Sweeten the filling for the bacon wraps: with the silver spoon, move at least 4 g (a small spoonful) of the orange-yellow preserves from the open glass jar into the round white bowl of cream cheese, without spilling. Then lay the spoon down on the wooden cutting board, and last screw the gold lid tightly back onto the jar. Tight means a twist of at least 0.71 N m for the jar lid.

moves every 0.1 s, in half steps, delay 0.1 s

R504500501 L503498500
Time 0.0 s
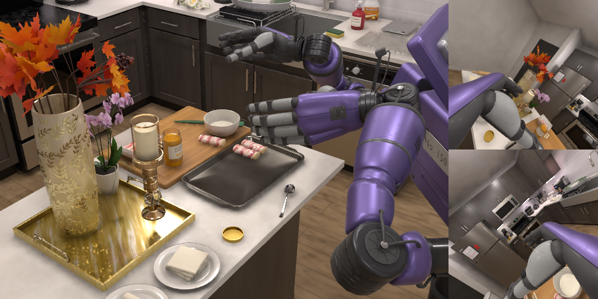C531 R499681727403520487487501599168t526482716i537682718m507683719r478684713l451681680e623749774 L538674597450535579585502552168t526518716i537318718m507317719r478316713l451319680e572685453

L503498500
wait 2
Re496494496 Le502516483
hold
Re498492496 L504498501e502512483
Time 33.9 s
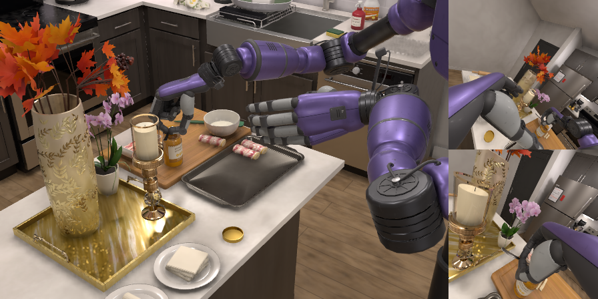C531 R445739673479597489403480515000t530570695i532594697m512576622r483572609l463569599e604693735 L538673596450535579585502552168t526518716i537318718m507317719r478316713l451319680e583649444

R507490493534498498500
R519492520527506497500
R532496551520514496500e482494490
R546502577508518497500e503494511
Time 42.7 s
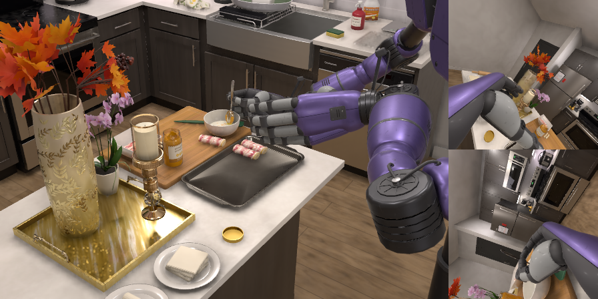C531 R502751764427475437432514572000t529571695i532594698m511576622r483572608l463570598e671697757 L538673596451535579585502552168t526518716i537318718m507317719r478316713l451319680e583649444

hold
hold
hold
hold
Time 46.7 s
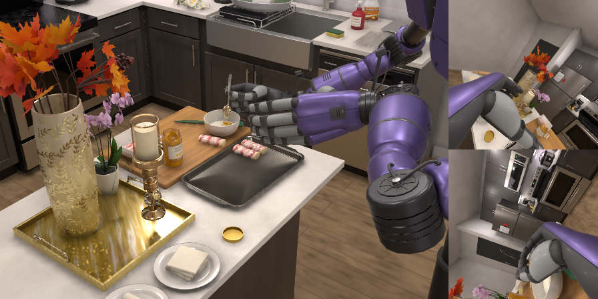C531 R499743760427475437433514573000t529571695i532594698m511576622r483572609l463569599e674694759 L538673596451535579585502552168t526518716i537318718m507317719r478316713l451319680e583649444

hold
hold
hold
hold
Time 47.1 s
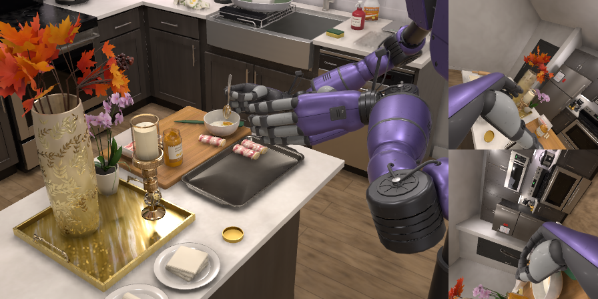C531 R499743760427475437433514573000t529571695i532594698m511576622r483572609l463569599e674694759 L538673596451535579585502552168t526518716i537318718m507317719r478316713l451319680e583649444

R500490494507500495500
R494480489514500491500
R489468482519500488500
R487464475523500483500
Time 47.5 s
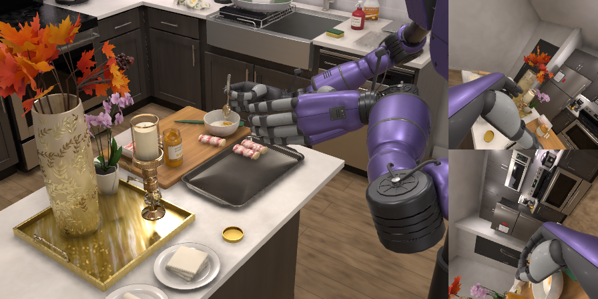C531 R498742758426480436433513573000t529571695i532594698m511576622r483572609l463569599e676692760 L538673597451535579585502552168t526518716i537318718m507317719r478316713l451319680e583649444

R484462472526500480500
R483462471529498480500
R481462470530498481500
R479464470529498483500
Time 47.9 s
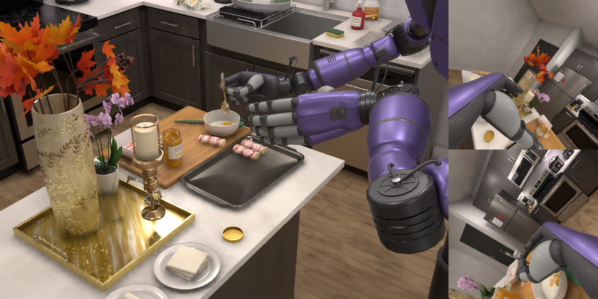C531 R494736753425505434435509575000t529571695i532594698m511576622r483572609l463569599e683685765 L538673596451535579585502552168t526518716i537318718m507317719r478316713l451319680e583649444

R476478473529498483500
R470488476529496486500
R466500480529494486500
R464508483529494486500
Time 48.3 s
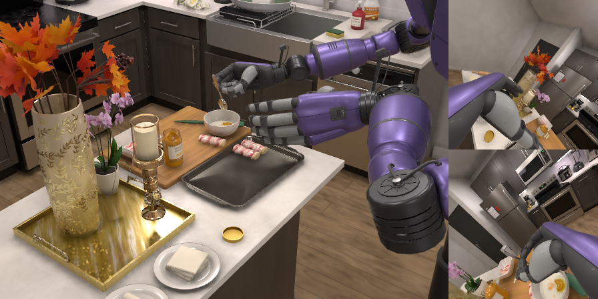C531 R487733747429533438434500575000t529571695i532594698m511576622r483572609l463569599e681684766 L538673596450535579585502552168t526518716i537318718m507317719r478316713l451319680e583649444

R464510483530494484500
R465510482532494483500e418494507
R465508482532496483500e415494504
R466512480533496484500e412492502
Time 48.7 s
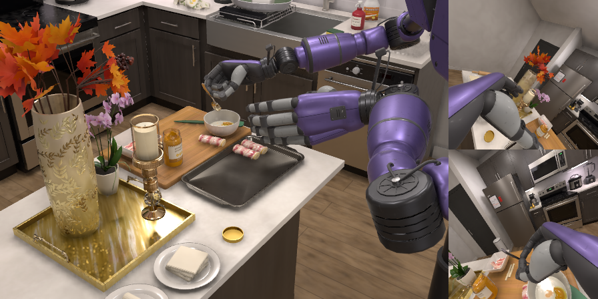C531 R479738743438555444430492571000t529571695i532594698m511576622r483572609l463569599e670680769 L538673596450535579585502552168t526518716i537318718m507317719r478316713l451319680e583649444

R465512482532496486500
R464512481530496484500
R465512479532496483500
R464512481533496484500
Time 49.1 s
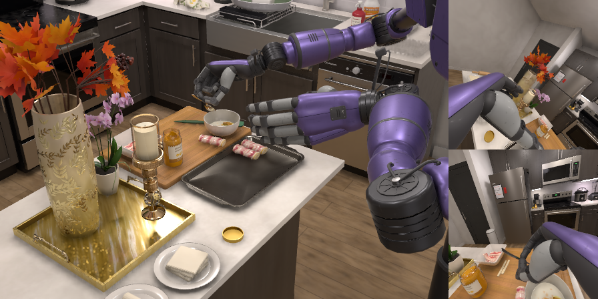C531 R472742740446571455427486566000t529571695i532594698m511576622r483572609l463570599e660678770 L538673596450535579585502552168t526518716i537318718m507317719r478316713l451319680e583649444

R465512479532496483500
R465514479530496484500
R465514479532494486500
R468520479532494486500
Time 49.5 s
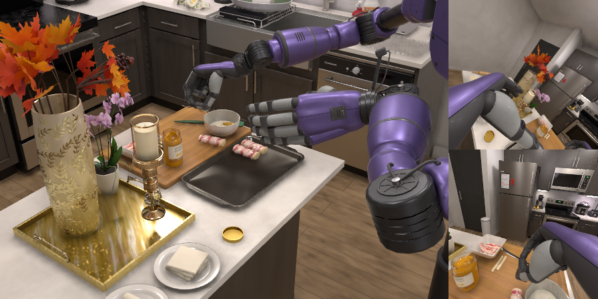C531 R463747737460588475422481559000t529571695i532594698m511576622r483572609l463570599e639677767 L538673596450535579585502553168t526518716i537318718m507317719r478316713l451319680e583649444

R469528480530494484500e402530444
R473540479530494484500e406534437
R478552483530494487500e414540431
R484562482530494487500
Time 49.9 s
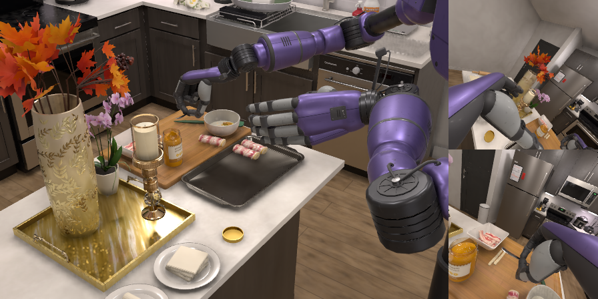C531 R457755734473596495416479551000t529571695i532594698m511576622r483572609l463569599e624681758 L538673596450535579585502553168t526518716i537318718m507317719r478316713l451319680e583649444

R488566484528496487500
R489564485526496489500
R492556488524496492500
R497542489518496495500
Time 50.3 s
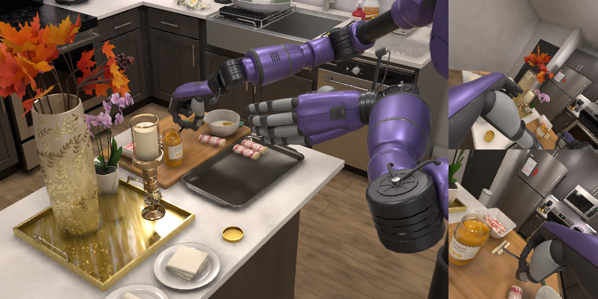C531 R454768733483598513413480544000t529571695i532594698m511576622r483572609l463570599e616686750 L538673596450535579585502553168t526518716i537318718m507317719r478316713l451319680e583649444

R501522493510498498500
hold
hold
hold
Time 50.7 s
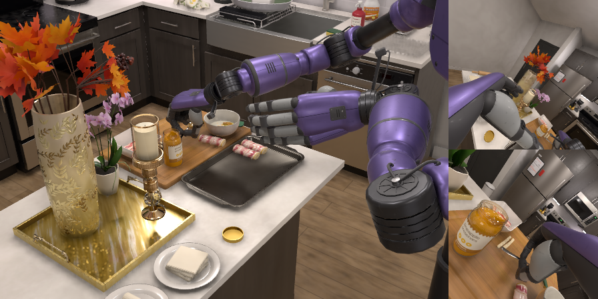C531 R453773732487597521411479541000t529571695i532594698m511576622r483572609l463570599e612689745 L538673596451535579585502552168t526518716i537318718m507317719r478316713l451319680e583649444

hold
hold
R503500503
hold
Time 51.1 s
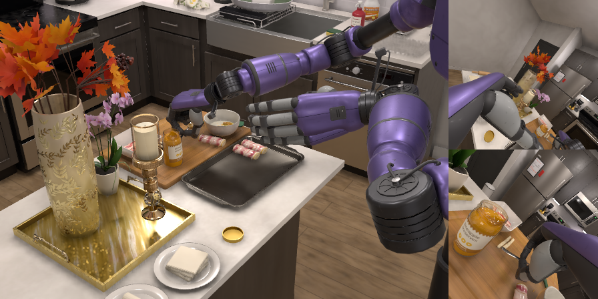C531 R453774732486597521411479541000t529571695i532594698m511576622r483572609l463569599e613689745 L538673596451535579585502552168t526518716i537318718m507317719r478316713l451319680e583649444

hold
hold
R501504501496500496500
R501510501491498492500
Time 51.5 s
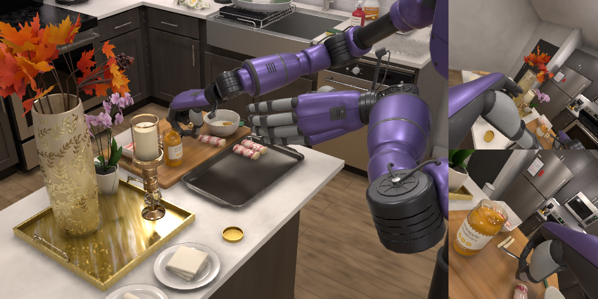C531 R453774732486597520411479541000t529571695i532594698m511576622r483572609l463569599e612689745 L538673596451535579585502552168t526518716i537318718m507317719r478316713l451319680e583649444

R499514504488496489500
R499516504487496488500
R500514503488496489500
R500512500491498492500
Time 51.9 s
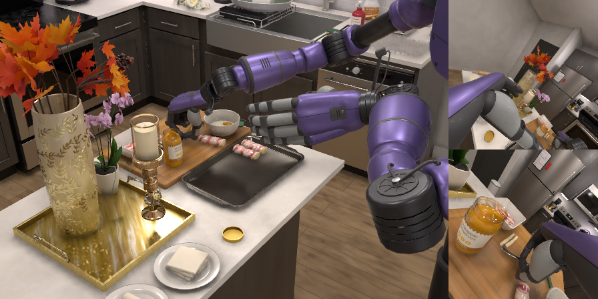C531 R453778732495599511409491540000t529571695i532594698m511576622r483572609l463570599e608687744 L538673596450535579585502552168t526518716i537318718m507317719r478316713l451319680e583649444

R501508501494500497500
R503506500
R506504500
hold
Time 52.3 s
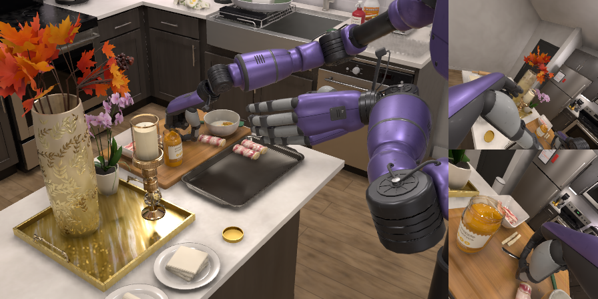C531 R453780732498600508408495539000t529571695i532594698m511576622r483572609l463569599e607687743 L538673596451535579585502552168t526518716i537318718m507317719r478316713l451319680e583649444

hold
hold
hold
hold
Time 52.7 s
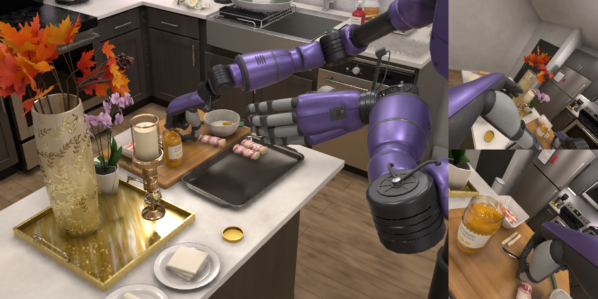C531 R453780732497600508408495540000t529571695i532594698m511576622r483572609l463570599e608687744 L538673596451535579585502552168t526518716i537318718m507317719r478316713l451319680e583649444

hold
hold
hold
R504502501i500498499
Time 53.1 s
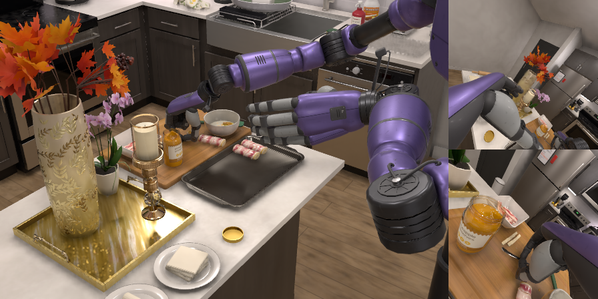C531 R453780732497600508408495540000t529571695i532594698m511576622r483572609l463569599e608687744 L538673596451535579585502552168t526518716i537318718m507317719r478316713l451319680e583649444

R504500501t500500499i500499500
Rt500498500i500502500
Rt500497500i500503500
Rt500496500i499504500
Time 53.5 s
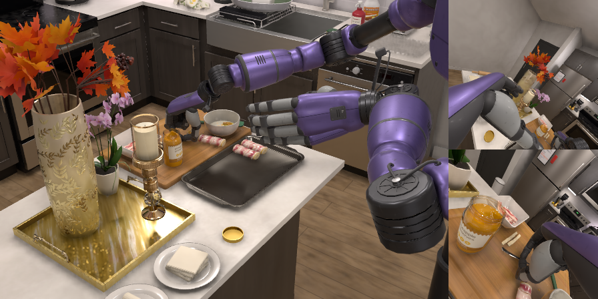C531 R453780732498600508408495540000t529570695i532595698m511576622r483572609l463570599e608687744 L538673596451535579585502552168t526518716i537318718m507317719r478316713l451319680e583649444

Rt500492500i498509500m500500502r500500502l500500501
Rt500491500i498509500m500500504r500500503l500500503
R503494500t500493501i499506500r500500504
R503482500m499500504l501500503
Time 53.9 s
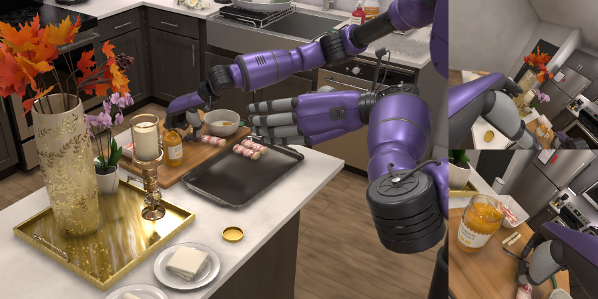C531 R453780732498600508408495540003t529561695i530604698m511576626r483572612l462569601e608687744 L538673596451535579585502552168t526518716i537318718m507317719r478316713l451319680e583649444

R504466501m499500503r500499503e471490487
R503442503l501499502
R503420503i501500500m499500502
R501400499l500499501
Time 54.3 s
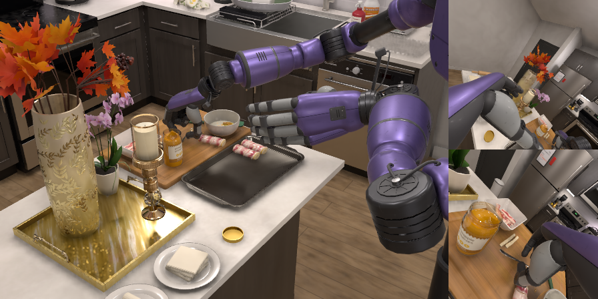C531 R453772732496600508408493540006t529558696i530606698m511576629r483571615l463569603e608683748 L538673596451535579585502552168t526518716i537318718m507317719r478316713l451319680e583649444

R505392494500498497500
R509394478498494496500
R514400464498492496500e464472495
R520412451498490496500
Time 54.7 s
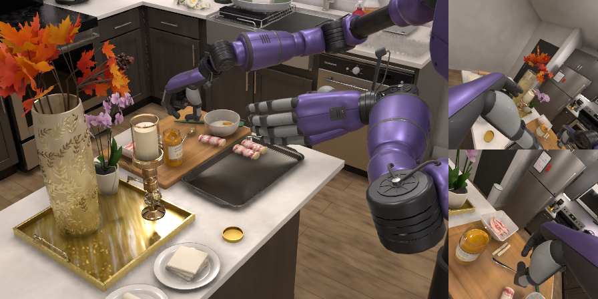C531 R454752730496600508408493538006t529559696i531606698m510576630r483571615l462568604e609678752 L538673596451535579585502552168t526518716i537318718m507317719r478316713l451319680e583649444

R524424444498490496500
R520442448497490494500
R515458462497492494500
R509478481
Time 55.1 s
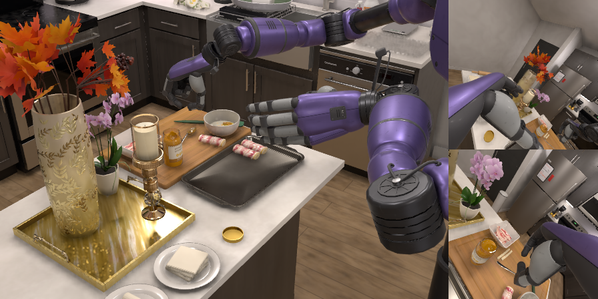C531 R458735717496600508405493531006t529559696i531606698m510576630r483571615l462568604e608672755 L538673596451535579585502552168t526518716i537318718m507317719r478316713l451319680e583649444

Rm499500500
hold
hold
Ri501500500
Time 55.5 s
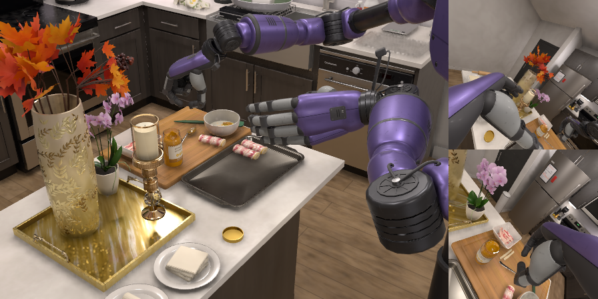C531 R459734716497600507405495530006t529559696i532606698m509576630r483571615l462568604e607672755 L538673596451535579585502552168t526518716i537318718m507317719r478316713l451319680e583649444

Rm499500500
R504496501
Ri501500500m499500500
hold
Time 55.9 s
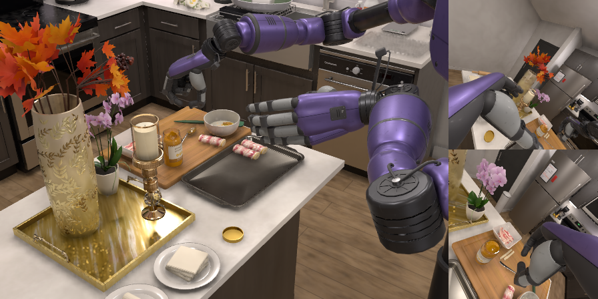C531 R459734716498600507405496530006t529559696i533606698m509576630r483571615l462568604e607672755 L538673596451535579585502552168t526518716i537318718m507317719r478316713l451319680e583649444

hold
Rt500499501i500503503m499500501
Rt500486512i499519515m499498516
Rt498459523i501547523m499520556
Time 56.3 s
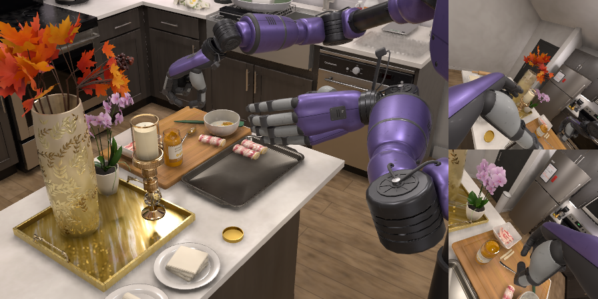C531 R459733716498600507405496530008t529558697i534608701m508576631r483571615l462568604e607672755 L538673596451535579585502552168t526518716i537318718m507317719r478316713l451319680e583649444

Rt498440519i503564515m501572581
Rt498441506i505548503m501594566
R503496500i508521498m502572527
Ri506507499m502534503
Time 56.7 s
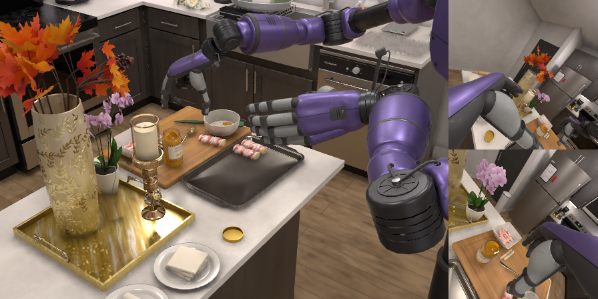C531 R459734716498600507405496530133t527497719i536673720m508641716r483571615l462568604e607672755 L538673596451535579585502552168t526518716i537318718m507317719r478316713l451319680e583649444

Rt500495498i503504499m501519499
Rt500498499i501504499
Ri500502499m501507500
hold
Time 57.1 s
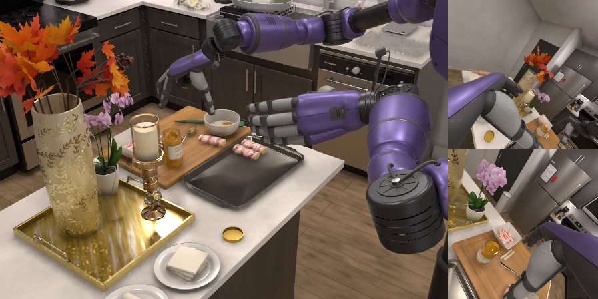C531 R459733715498600507405496530168t526482716i542677720m510682719r483571615l462568604e607672755 L538673596451535579585502552168t526518716i537318718m507317719r478316713l451319680e583649444

hold
hold
Ri500506498 Lr500501500
Li502500500m501500500r500527502l501508504
